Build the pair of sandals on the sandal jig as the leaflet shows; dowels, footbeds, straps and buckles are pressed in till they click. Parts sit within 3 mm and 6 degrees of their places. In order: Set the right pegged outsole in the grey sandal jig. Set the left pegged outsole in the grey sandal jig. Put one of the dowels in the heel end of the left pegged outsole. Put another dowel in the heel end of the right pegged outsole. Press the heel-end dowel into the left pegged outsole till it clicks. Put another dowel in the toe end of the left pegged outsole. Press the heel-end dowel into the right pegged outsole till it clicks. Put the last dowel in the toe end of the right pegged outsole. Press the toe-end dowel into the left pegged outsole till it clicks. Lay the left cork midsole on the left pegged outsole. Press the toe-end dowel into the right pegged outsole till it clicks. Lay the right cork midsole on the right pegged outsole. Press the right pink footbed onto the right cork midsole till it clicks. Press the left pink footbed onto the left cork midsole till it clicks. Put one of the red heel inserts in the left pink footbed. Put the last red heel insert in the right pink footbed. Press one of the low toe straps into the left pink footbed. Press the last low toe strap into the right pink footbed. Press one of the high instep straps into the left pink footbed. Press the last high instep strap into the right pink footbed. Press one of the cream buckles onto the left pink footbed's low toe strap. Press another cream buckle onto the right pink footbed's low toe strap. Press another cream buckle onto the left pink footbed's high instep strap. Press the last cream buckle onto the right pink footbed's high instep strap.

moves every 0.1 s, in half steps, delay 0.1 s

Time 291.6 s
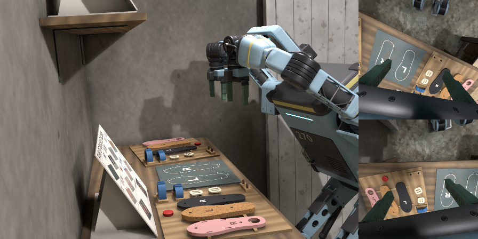C511 R540569726500600500534500406110e587530785 L551562642500600500535499406110e593529580

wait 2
R498500503
R496502510497504501500
R494504517497506501500e507512511
R492506523494508501500e510516514
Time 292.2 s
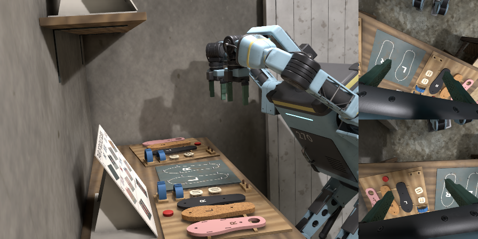C511 R540569728500600499532499405110e587532787 L551562642500600500535500406110e593529580

R490508527494510501500e512522519
R487510532493510500500e511526521
R485514535492512502500e511532524
R485520538490512501500e510540525
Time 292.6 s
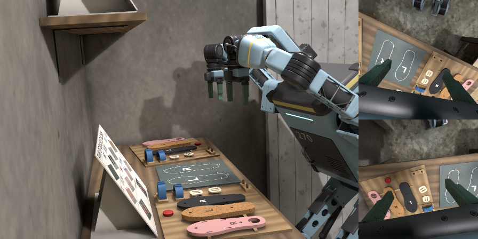C511 R538571733499600494525494403110e589536790 L551562642500600500535500406110e593529580

R484526540491512499500e507546526
R481530538489512498500e504548524
R480534535489512498500e502552523
R481540530489512498500e497558519
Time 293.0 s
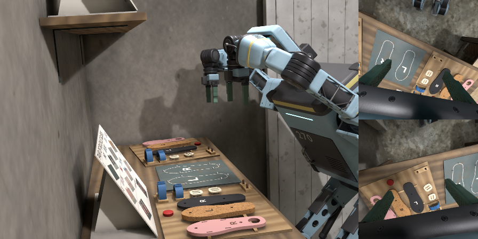C511 R533578742499599485515485402110e591549796 L551562642500600500535500406110e593529580

R478546524489510498500e492562516
R476548516490506496500e488558511
R476550508492504495500e480558506
R475552498492502495500e471560501
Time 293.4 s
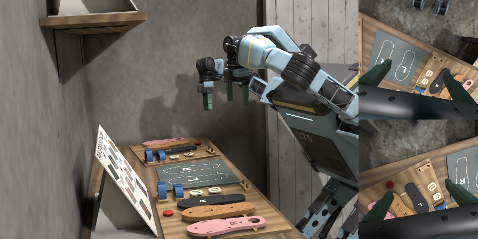C511 R529588746501597477509477403110e588562799 L551562642500600500535500406110e593529580

R472552487493500496500e463560495
R471552479496498495500e460552489
R470548469498494496500e456550484
R471544463499492497500e452542479 Le499500502
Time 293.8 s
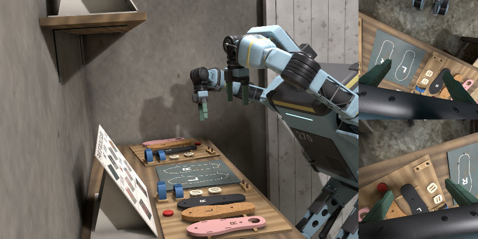C511 R522599742505596473510473404110e579574797 L551562642500600500535500406110e593529580

R470540457501492498500e449534475
R469532455504490500500e449522472
R472528451507488500500e446516466
R473522452509488501500e449506465
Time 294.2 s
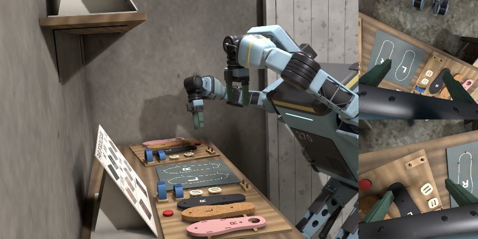C511 R517606734507597476516475405110e571579793 L551562642500600500535499406110e593529580

R475518453510488504500e453498466
R476512459511490505500e458496466
R479508463513490506500e463492469
R481504467513490506500e465486469
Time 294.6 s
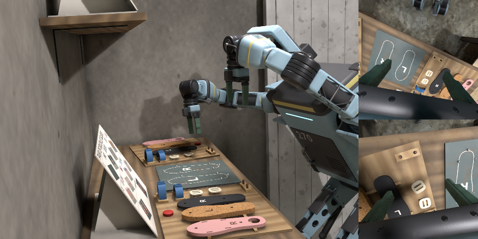C511 R511610723507599486526485405110e559578783 L551562642500600500535500406110e593529580

R481500469513492506500e470484472
R484498473510492506500e476484475
R485498479510494506500e479484477
R487496483510494506500e481488478
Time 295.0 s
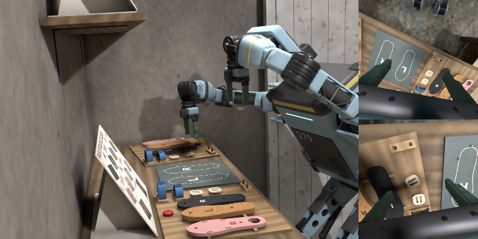C511 R507610717503600495532494405110e553575778 L551562642500600500535499406110e593529580

R490498486508496505500e486488484
R494498491505498503500e492488490
R496496495503498502500
hold
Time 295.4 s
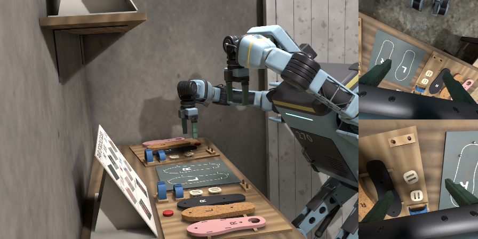C511 R505609715500600500534500406110e551573775 L551562642500600500535500406110e593529580

hold
hold
B503499495
B513497481
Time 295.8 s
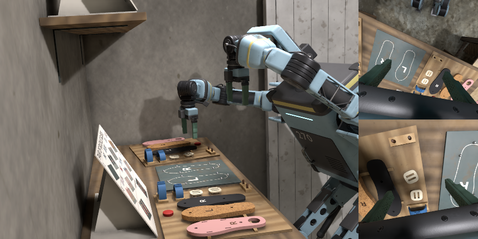C511 R505609716500600500534500406110e551573775 L551562642500600500534500406110e592529581

B526493463
B536490450
R493506500 B539489445
B535490450
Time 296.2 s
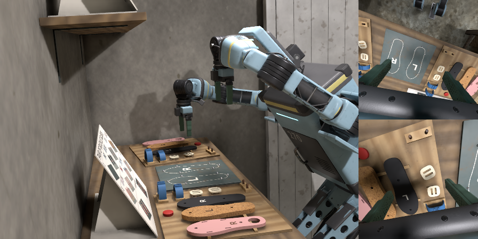C511 R498609735500600500521500402110e552573788 L533562656500600500522499402110e567529589

B525493464
B511496484
hold
hold
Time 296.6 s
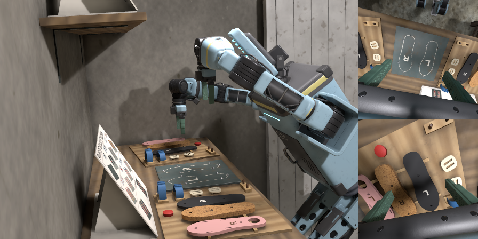C511 R496609745500600500515500401110e553573794 L526562664501600499515499401110e555529595

hold
hold
hold
hold
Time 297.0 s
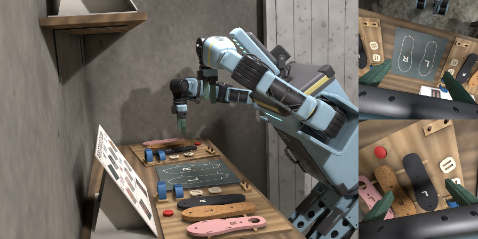C511 R497609744500600500515500401110e553573794 L527562663500600500515499401110e556529595

hold
R500508500500498500460 L499506490500500500460
R500516500500494500500 L501516477
R502524501500488500500 L501530453
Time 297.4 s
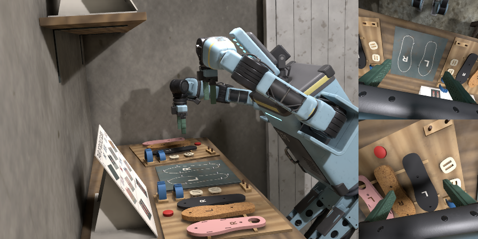C511 R497610744500600500516500401094e553573794 L527563662500600500515500401103e555529594

R503528499500482500500 L503542436
R503532499500480500500 L502550421500502500500
R500532500500480500500 L502554414e512532413
R499528502500486500500 L502556411e519532413
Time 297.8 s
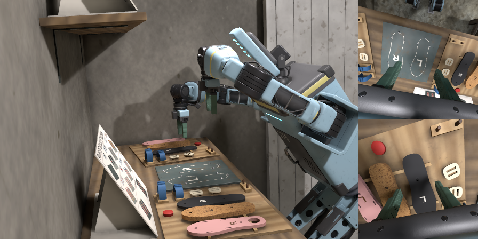C511 R497617744500600500531500405070e554576795 L527574645500600500514500401070e556536575

R500520500501492498500 L503558412501502498500e522538417
R500510500500496500500 L504558411
L502556411498502499500
L502556411498502499500
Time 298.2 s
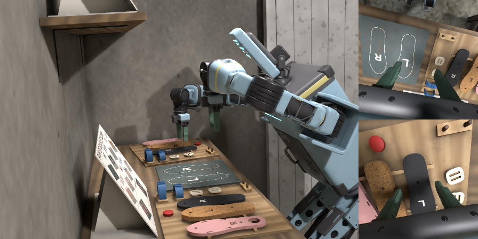C511 R497620744500600500534500406070e554577795 L527586625500600500513500401070e562545557

L503556412500502500500
L504558411500502500500e548538431
L504558411500502500500
L502556411500502500500
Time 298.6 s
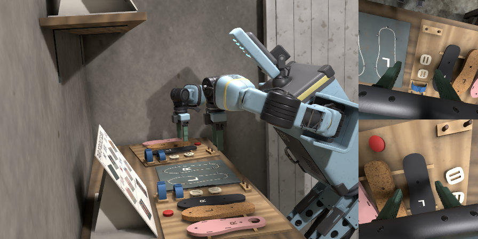C511 R497620744500600500534500406070e554576795 L528599606500600500511500401070e571554542

L502556411
L502558411500502500500
L503558417
L502554426
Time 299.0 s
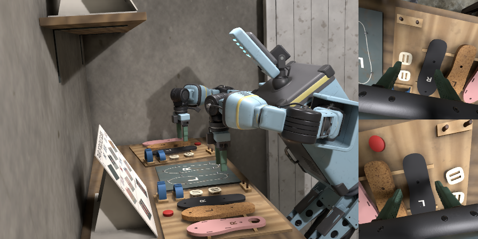C511 R497620744500600500534500406070e554576795 L528611587500600501510501400070e583564532

L501548439e538522477
L499536464e522510488
L501526487500502500500
R500500500 L500514496
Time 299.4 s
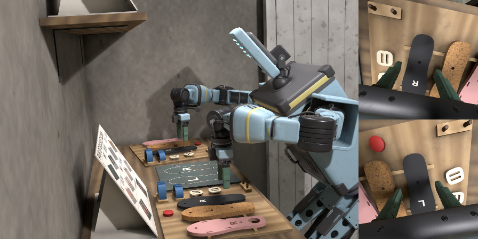C511 R497620744500600500534500406070e554576795 L528620578500600501509501400070e588567529

hold
hold
L501500503
hold
R500508500 L500506500
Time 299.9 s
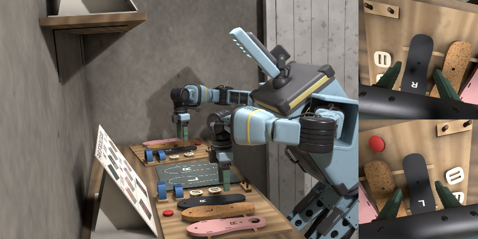C511 R497620744500600500534500406070e554576795 L528620578500600501509500400070e588568528

R500516500 L500516500
R500530500 L500528500497498501500
R500538500 L499536502
R500540500500498500500 L499540502
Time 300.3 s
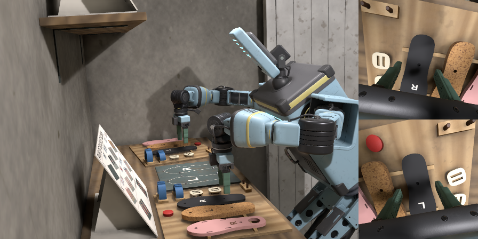C511 R497625744500600500534500406070e555578795 L529625578500600499510499400070e588570529

R502538501 L500538500
R500530500 L502528501
R500522500 L500518500
L500510500
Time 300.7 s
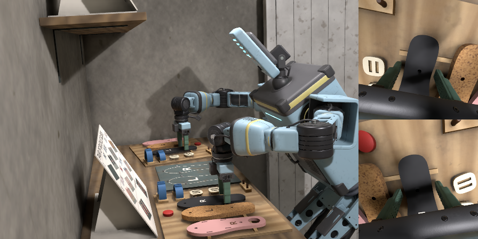C511 R497632744500600500535500406070e555580795 L529632579500600499510499400070e588572528

hold
R500500500
R500500500500500500484 L500500500500500500484
hold
hold
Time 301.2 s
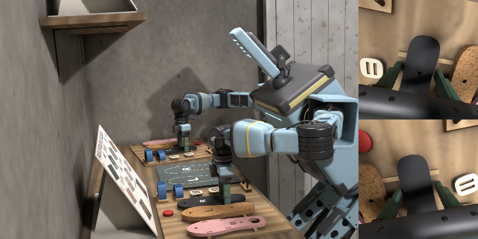C511 R497633744500600500535500406070e555581795 L529633579500600499510499400062e588572528

hold
hold
hold
hold
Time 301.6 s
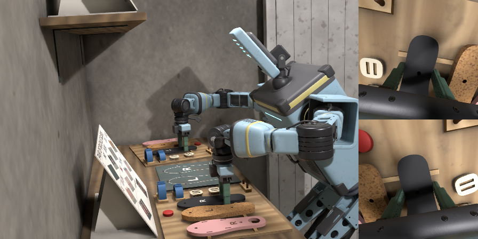C511 R497633744500600500535500406058e555581795 L529633579500600499510499400056e588572528

hold
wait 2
R500490500 L500486500
R501476498 L500470504
R502456494 L498452515e492476505
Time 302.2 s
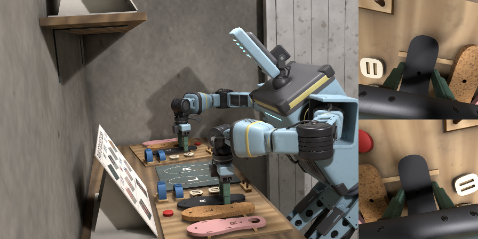C511 R497631744500600500535500406056e555580795 L528631579500600499510499400056e588572529

R503442488 L496442533e479470511
R506440471500502500500e492488495 L491448563e458472525
R512450455e477482483 L487466591e435476539
R511466457 L485486606e425484552
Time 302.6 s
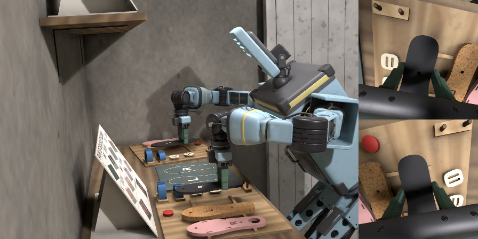C511 R499620740500600500534500406056e552576793 L527620589500600499510499400056e579566534

R508480469 L486500609e422492560
R504490486 L486506609e427492563
L486508609e429490571
L486510609
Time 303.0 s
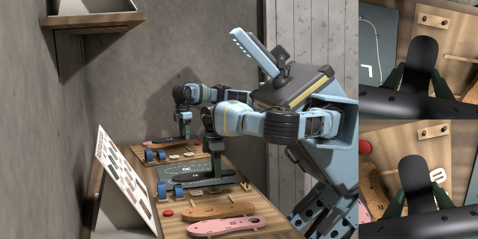C511 R500616734501600500534500406056e550575791 L524620612500600499510499400056e562564548

L484508608
L484510611
L486508609e447498592
L484508608e455498594
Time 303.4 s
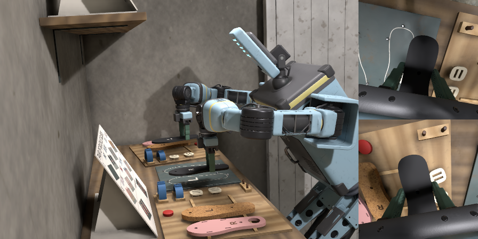C511 R500616734501600500534500406056e550575791 L522622633501600500510499400056e552564562

L484508608e459500602
L484510611e466504602
L484510608e473504606
L486510600
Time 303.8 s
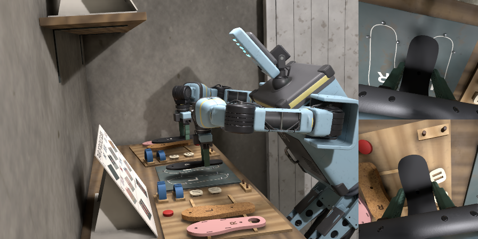C511 R500616734501600500534500406056e550575791 L518625660501600500510500400056e542565590

L488510587
L491514558
L495516530499500502500
hold
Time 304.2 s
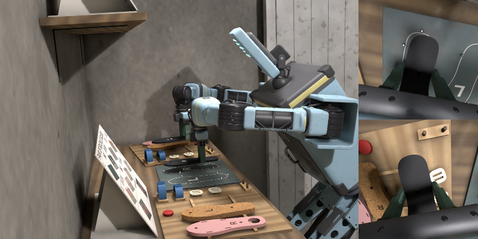C511 R500616735501600500534500406056e550575791 L517627676501600500510500400056e541567602

L500504500
hold
L500500500
hold
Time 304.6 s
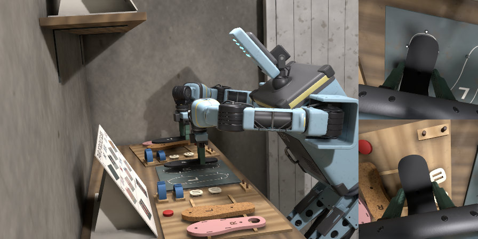C511 R500616734501600500534500406056e550575791 L516628677500600499510499400056e541567604

L501506498
L503512499502500501500
L503516499
L501514498
L501512498
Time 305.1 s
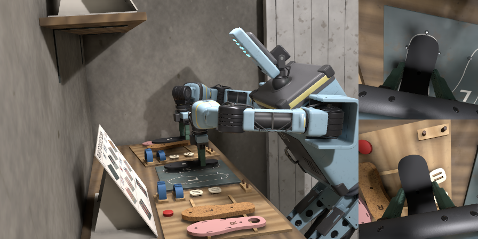C511 R500616734501600500534500406056e550575791 L517631677500600500510500400056e540569603

L500510500
L500510500
L500510500
L500506500
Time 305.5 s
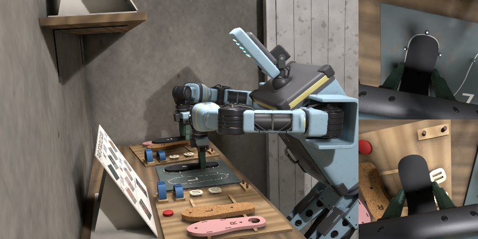C511 R500616734501600500534500406056e550575791 L517633677500600500510500400056e540570603

L500502500
hold
hold
L500502500500500500513
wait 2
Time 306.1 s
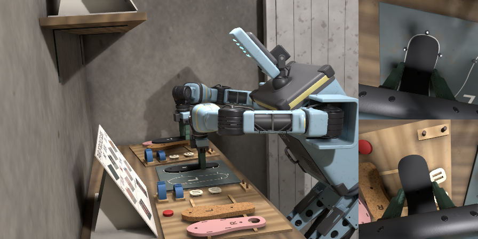C511 R500616734501600500534500406056e550575791 L517634677500600500510500400066e540571603

hold
L500494500
L500482500
R500500493 L503462495499500502460
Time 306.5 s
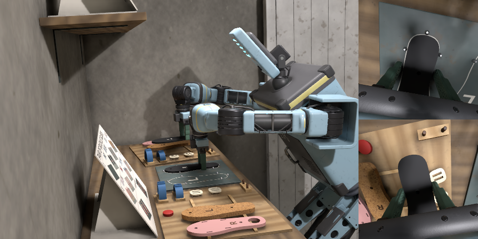C511 R500616734501600500534500406056e550575791 L517634677500600500510500400069e540571603

R503500481 L509442482500500500460e505458482
R510504459500502500500 L518436460500500500460e507454459
R517506432 L531448437500500500473
R522508412500502500500 L539466416500498500500
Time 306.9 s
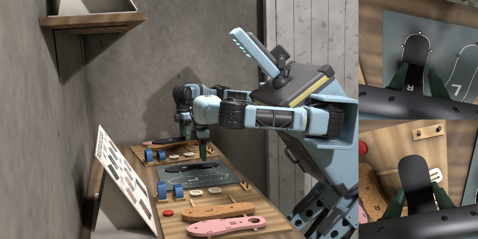C511 R501617728501600500533500406056e546575787 L520622671499600500510500400029e542562594

R524508399500504500500 L545482403
R525510393500506500500 L547492400499498497500
R525512393499506502500e451500431 L548496398499498497500e539494397
R526510396499504502500e455496429 L548500398e545492398
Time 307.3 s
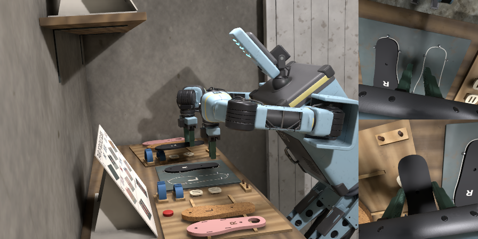C511 R506619706501600500530500405056e535576774 L529618650500600500511500401024e548561571

R526508396500504500500e456500420 L548500398500498500500
R525510393500506500500e458504412 L548500398500496500500
R524512395500506500500e464504411 L547498400
R525510393497506501500e470502405 L547498400499498497500
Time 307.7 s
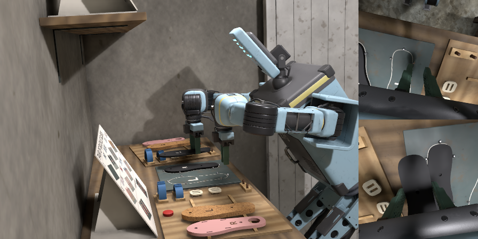C511 R511621683500600501527501404056e526577755 L539617628499600500513500401024e562561550

R525510393497506501500e475502404 L550500399499498497500
R525510393499504502500e481502398 L545502406
R527512394500504500500e488504400 L539506416
R524510399500504500500e495502400 L528510437
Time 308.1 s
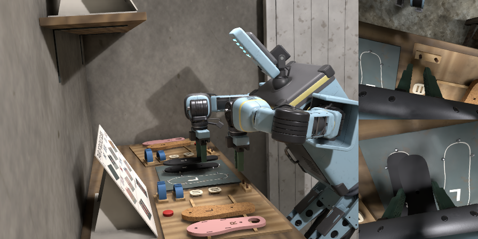C511 R516624663500600500523500403056e522577739 L547618609500600500514500401024e576563536

R522512410e501504413 L516518467
R517514428499502502500e504506429 L506518490
R510518459e504508460
R503512483 L499502502500498500500
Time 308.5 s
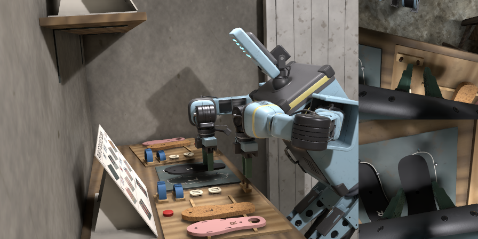C511 R521627642500600501521501402056e522578718 L551621600500600500514500401024e585566530

R500506496 L499500502
hold
R500500500
hold
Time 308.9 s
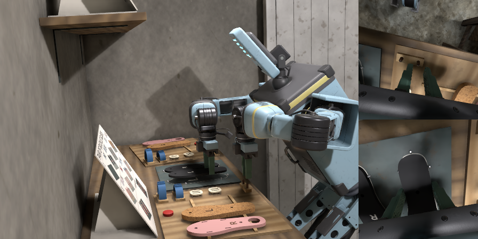C511 R521629641500600500521500402056e522579718 L551621600500600500515500401024e585566530

R500502500 L500506500
R499508502 L500516500
R499514502 L500526500
R499516502 L498536499
R500514500499500502500 L500536500
